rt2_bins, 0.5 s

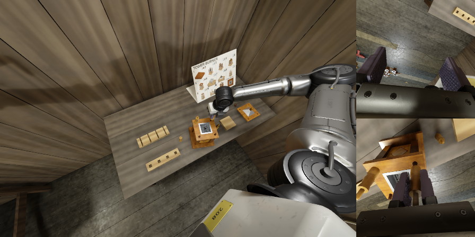R 329 -415 1038, 0 0 -100, -53 -85 0, 18. L 352 380 1466, 0 0 -100, 0 -100 0, 94. Base. Head -40 63. Camera 208 -41 1645, 35 -29 -89, -65 -76 0

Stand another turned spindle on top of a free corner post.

0 128 128 118 128 128 128 255 128 128 128 128 128 128 0 128 128 128 128 128
